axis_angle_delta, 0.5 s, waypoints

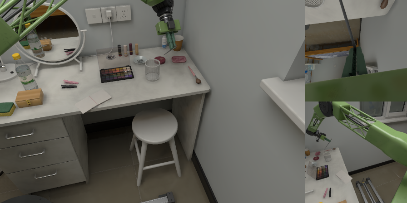R 1032 -51 208, -26 -64 -72, 95 -32 -5, 5. Base. Camera 308 -703 772, 49 54 -68, 74 -67 0

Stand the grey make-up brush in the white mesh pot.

position: -3.9 4.7 2.9; rotation: -0.97 0.22 -0.13 15.4; gripper: 0.0
base: 0.0 0.0 0.0
